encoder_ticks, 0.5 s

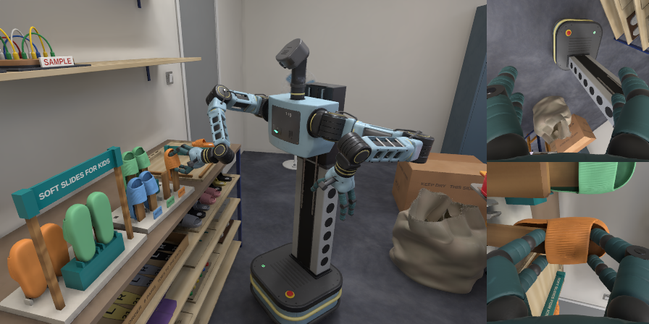R joints 110 -3 -131 87 -121 105 -44, 572 -134 164, 63 -74 -23, 16 -17 97, 49, tips 18 -33 131, 19 33 131, -19 33 131, -19 -33 131. L joints 103 118 -94 123 -68 105 -78, 243 414 137, -13 -37 -92, 6 -93 36, 112, tips 19 66 131, 19 -66 131, -19 -66 131, -19 66 131. Torso joints 657. Base. Camera 895 975 594, -47 -80 -37, -86 51 -2
3302,2018,555,3041,677,3245,1544,49,18,-33,131,19,33,131,-19,33,131,-19,-33,131,3225,3392,979,3449,1273,3243,1165,112,19,66,131,19,-66,131,-19,-66,131,-19,66,131,657,0,0,2048

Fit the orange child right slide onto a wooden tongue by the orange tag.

3248,1994,533,2996,671,3229,1546,46,18,-32,131,19,30,130,-19,30,130,-19,-30,131,3225,3392,979,3449,1273,3243,1165,112,19,66,131,19,-66,131,-19,-66,131,-19,66,131,657,0,0,2048
